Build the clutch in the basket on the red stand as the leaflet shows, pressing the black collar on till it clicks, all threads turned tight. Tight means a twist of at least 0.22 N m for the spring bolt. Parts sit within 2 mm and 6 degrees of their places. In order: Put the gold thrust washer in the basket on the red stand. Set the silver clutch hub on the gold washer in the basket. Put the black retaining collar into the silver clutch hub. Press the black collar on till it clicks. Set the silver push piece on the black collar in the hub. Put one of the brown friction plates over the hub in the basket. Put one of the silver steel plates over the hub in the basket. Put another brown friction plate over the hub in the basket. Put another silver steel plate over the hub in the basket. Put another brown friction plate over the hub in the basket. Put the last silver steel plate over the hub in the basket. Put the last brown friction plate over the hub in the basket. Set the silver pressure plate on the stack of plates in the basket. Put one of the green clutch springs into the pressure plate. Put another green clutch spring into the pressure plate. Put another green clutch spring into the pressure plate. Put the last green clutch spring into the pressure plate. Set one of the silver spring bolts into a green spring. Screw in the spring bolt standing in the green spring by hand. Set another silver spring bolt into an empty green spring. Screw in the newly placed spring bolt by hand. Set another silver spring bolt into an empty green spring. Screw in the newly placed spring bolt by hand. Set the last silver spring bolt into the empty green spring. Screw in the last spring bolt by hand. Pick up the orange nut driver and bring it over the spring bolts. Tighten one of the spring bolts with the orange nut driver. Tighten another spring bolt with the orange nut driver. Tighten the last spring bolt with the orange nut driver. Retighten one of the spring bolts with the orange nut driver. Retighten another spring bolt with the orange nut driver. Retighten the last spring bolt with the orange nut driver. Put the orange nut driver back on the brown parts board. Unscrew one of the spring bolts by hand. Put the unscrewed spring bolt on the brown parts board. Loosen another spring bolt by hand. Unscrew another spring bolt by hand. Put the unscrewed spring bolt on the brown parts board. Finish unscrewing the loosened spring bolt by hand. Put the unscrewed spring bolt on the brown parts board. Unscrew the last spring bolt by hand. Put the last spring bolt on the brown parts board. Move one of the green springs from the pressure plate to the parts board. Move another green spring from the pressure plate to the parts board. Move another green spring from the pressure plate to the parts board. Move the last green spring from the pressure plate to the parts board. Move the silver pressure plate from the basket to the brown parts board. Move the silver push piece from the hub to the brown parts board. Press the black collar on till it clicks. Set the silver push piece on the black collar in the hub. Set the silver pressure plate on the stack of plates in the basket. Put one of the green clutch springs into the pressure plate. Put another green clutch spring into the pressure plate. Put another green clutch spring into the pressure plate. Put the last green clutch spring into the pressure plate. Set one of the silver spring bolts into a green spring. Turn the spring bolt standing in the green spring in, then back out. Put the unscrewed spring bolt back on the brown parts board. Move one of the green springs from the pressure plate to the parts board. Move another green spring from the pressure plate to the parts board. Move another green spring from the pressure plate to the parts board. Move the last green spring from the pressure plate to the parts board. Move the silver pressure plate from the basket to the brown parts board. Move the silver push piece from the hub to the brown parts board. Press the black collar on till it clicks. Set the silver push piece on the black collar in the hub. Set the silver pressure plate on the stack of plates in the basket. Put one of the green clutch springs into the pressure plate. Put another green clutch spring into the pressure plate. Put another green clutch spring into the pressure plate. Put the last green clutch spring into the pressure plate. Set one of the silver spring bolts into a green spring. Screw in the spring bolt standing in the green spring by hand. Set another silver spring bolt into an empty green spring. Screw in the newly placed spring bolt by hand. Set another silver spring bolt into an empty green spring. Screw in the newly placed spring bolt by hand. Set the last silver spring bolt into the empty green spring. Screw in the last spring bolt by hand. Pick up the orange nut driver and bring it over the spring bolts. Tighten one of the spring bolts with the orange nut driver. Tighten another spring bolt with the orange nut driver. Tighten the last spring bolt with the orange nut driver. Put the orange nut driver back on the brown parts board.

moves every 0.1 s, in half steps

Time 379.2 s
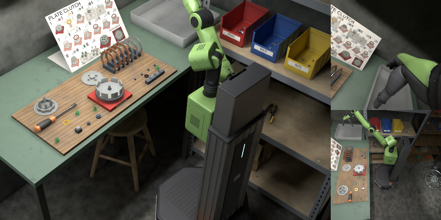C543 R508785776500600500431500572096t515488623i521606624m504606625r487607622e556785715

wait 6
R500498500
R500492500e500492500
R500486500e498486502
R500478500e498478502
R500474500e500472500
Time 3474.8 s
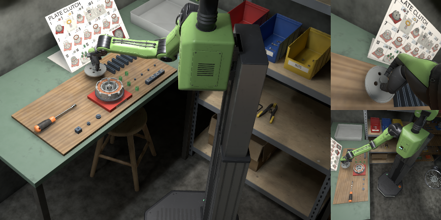C543 R430844698500600500451500587011t515527624i515563625m507544563r490543556e516792664

hold
hold
hold
hold
R500492492500496500500
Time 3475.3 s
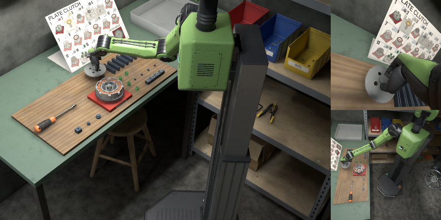C543 R430844697500600500451500587011t515527624i515563625m507544563r490543556e516792664

R499484478502490500500
R498472458504482500500
R499460440504478502500
R502448426504474502500
R509444417504474502500
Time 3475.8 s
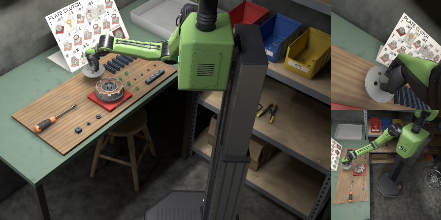C543 R430834684499600504436497577011t515527624i515563625m507544563r490543556e520794662

R519446415502476500500
R529454414500480500500
R545464417498484498500
R560474423496488498500
R566484434496492498500
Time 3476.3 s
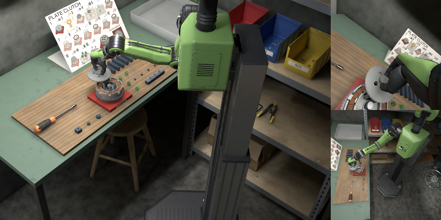C543 R441824664498600503425497566011t515527624i515563625m507544563r490543556e529798659

R563492446494494498500
R550498461496496496500
R533500474
R515502487498500498500
R504502494
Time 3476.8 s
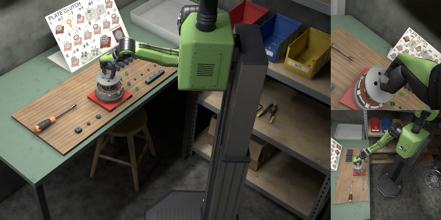C543 R450824657500600500423500564011t515527624i515563625m507544563r490543556e538799657

hold
hold
hold
R502508498500498500500
R502516498500496500500
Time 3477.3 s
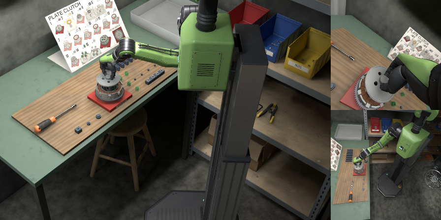C543 R450825657500600500423500564011t515527624i515563625m507544563r490543556e539799657

R504522498500496500500
R502520498500496500500
R500512498
hold
hold
hold
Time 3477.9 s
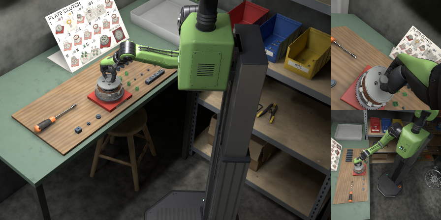C543 R451828657500600500421500562011t515527624i515563625m507544563r490543556e541800656

hold
R500498500
R498498502
hold
R500500500
R500502500
hold
